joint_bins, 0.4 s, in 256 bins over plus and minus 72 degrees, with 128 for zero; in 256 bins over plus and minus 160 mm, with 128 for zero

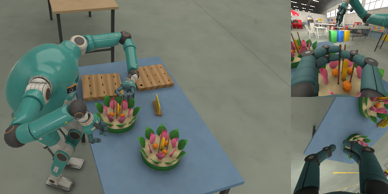R joints 35 97 27 101 111 -97 -46, 462 -402 1011, 27 30 -91, 22 90 37, 17, tips 0 -18 146, 12 16 146, -12 17 146. L joints 98 70 -85 114 30 30 138, 460 -27 934, -1 -100 2, -100 1 1, 0, tips 0 10 130, 12 -7 131, -12 -7 131. Torso joints 352. Base. Camera 783 -1255 2024, -12 75 -65, 97 22 8

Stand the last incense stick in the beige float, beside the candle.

128 128 128 128 128 128 128 35 128 128 128 128 128 128 128 128 128 127 128 128 128 128 128 127 1 128 128 128 128 128 128 128 128 128 128 128 128 128
